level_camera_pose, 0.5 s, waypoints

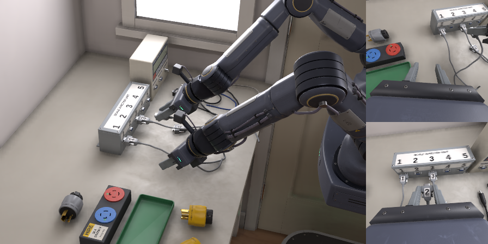R -38 959 1314, -69 70 19, 27 0 96, 31. L -8 941 1078, -54 74 40, 59 0 81, 44. Camera 1058, 2 60 80, 100 -3 0
R491740579431570519527500596031 L498735520446574540559500581044

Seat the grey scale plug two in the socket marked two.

R475751574428567520527500596017
